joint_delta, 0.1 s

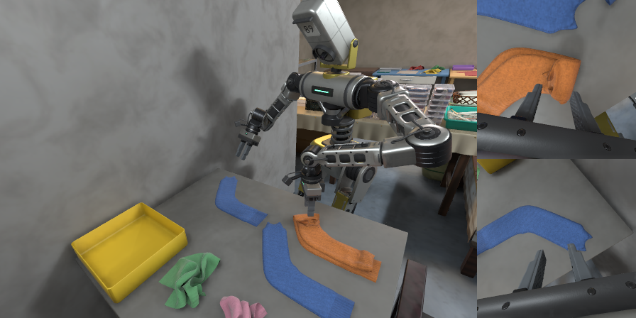R joints 18 36 -32 131 21 -93 42, 423 -176 145, 57 5 -82, 9 -100 0, 36. L joints 73 57 -97 117 71 -76 32, 362 228 78, 0 1 -100, -52 -86 -1, 46. Torso joints 447. Base. Camera 850 722 637, -37 -81 -45, -89 46 -8

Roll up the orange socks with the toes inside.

L500465481534419452586500 B500500500
